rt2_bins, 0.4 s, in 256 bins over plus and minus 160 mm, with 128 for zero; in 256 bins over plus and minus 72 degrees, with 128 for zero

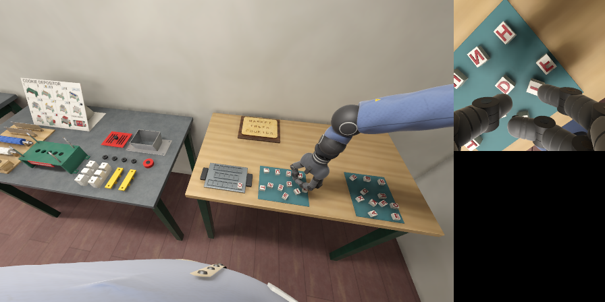R 623 -142 89, 0 7 -100, -56 -82 -6, 12, tips 0 -31 177, 15 18 178, -15 -11 160. Base. Camera 130 21 795, 60 22 -77, 34 -94 0

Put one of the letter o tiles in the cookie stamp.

0 154 48 128 125 128 114 236 128 128 128 128 128 128 128 128 128 128 128 128
